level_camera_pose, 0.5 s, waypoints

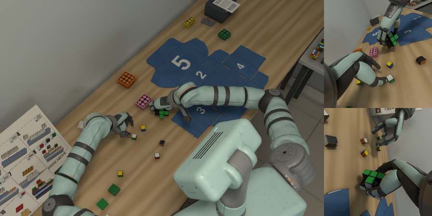R -11 1124 714, 1 94 34, -100 -1 3, 50, tips 13 8 105, 20 70 106, 5 70 105. L -132 1126 624, 34 94 -8, -22 0 -97, 18, tips 13 -18 104, 13 -61 106, 5 -36 62. Base. Camera 1185, -1 84 54, 100 1 0
R497781428501594534400499503050t500500500i500500500m500500500 L467782406534594492478500403018t500500500i500500500m500500500 B500500500

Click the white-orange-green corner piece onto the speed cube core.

R495781422496598482402499521035t502534492i499483498m500483496 Lt500501500m500499500
